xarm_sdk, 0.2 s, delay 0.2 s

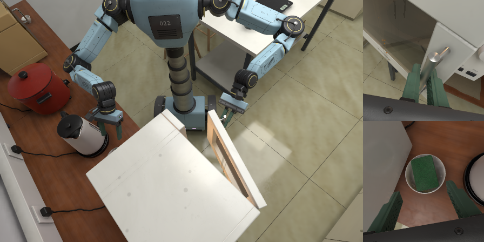R 563 -233 198, 52 -11 -84, -22 -98 0, 70. L 500 253 185, 73 -43 -53, -51 -86 0, 12. Camera 880 179 969, -44 -12 -89, -6 99 -11
right.set_servo_cartesian([562.9, -233.3, 197.6, -179.7, -32.3, -13.0])
right.set_gripper_position(539)
left.set_servo_cartesian([500.5, 253.3, 184.8, 179.7, -57.7, -30.3])
left.set_gripper_position(91)

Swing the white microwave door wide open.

right.set_servo_cartesian([562.8, -233.6, 197.6, -179.7, -32.4, -13.0])
left.set_servo_cartesian([485.4, 339.1, 184.9, 179.7, -59.2, -27.8])
left.set_gripper_position(1)
